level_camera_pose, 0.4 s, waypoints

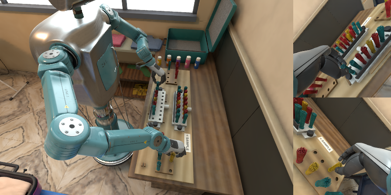R 118 711 289, 0 100 0, 100 0 5, 22, tips 15 29 125, 22 66 126, 4 65 126. L 70 689 754, 0 100 1, -93 0 36, 13, tips 16 -32 124, 21 -59 126, 4 -60 125. Base. Camera 1628, -1 74 67, 100 1 0
R530678322500600500600500505022t500500500i500500500m500500500 L517672438500600501407500536013t500500500i500500500m500500500 B500500500

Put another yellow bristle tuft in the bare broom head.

R530680322500600500600500505000t500505500i500492500m500493500 L517676438500600500407500536001t503482494i499512496m500505498 B500501500
